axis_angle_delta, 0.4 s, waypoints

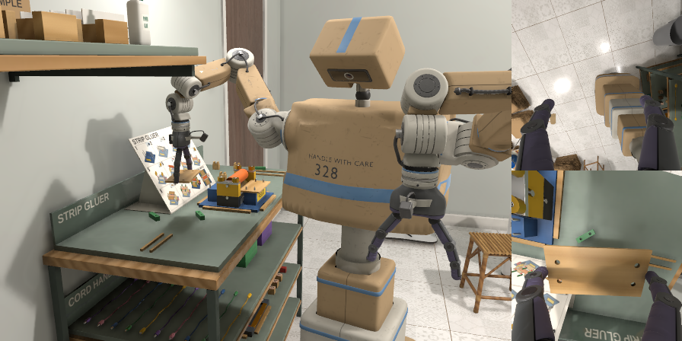R 60 -586 983, -1 0 -100, 91 40 -1, 126, tips 0 -81 142, 0 81 142. L 396 221 993, -1 0 -100, 0 -100 0, 126, tips 0 75 146, 0 -74 147. Base. Camera 1186 363 1354, -83 -50 -24, -51 86 -1

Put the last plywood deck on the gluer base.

right position: -0.6 -0.3 -0.1; rotation: 0.30 -0.95 0.00 0.8; thumb: 0.0 0.6 0.2; index: 0.0 -1.0 0.4
left position: -0.6 -0.3 0.3; rotation: 0.31 -0.95 -0.08 0.4
base: -8.6 -2.2 -6.6
